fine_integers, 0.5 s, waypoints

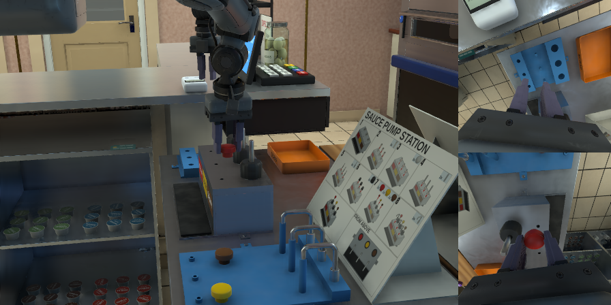R 394 -137 202, -2 17 -98, -99 -11 0, 36. L 416 384 275, 0 0 -100, 86 -51 0, 26. Base. Camera 217 -1286 561, 15 94 -31, 99 -16 -2
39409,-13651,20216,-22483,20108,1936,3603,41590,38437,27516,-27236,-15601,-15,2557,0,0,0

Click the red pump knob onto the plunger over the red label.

43867,5035,24723,-23578,18974,1986,2619,41572,38442,27520,-27244,-15606,-7,2557,4,-4,1
